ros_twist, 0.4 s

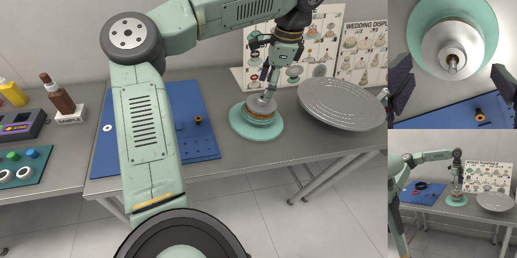R 637 -313 147, 0 0 -100, -92 40 0, 91. Base. Head -10 50. Camera 232 -13 486, 63 -11 -77, -17 -99 0

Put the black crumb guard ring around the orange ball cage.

twist: {linear: {x: 0.034, y: 0.105, z: 0.058}, angular: {x: 0.00, y: 0.00, z: 0.00}}
gripper: {position: 0.120}
cmd_vel: {linear: {x: 0.000, y: 0.000}, angular: {z: 0.000}}
head: {pan: 0.00, tilt: 0.00}
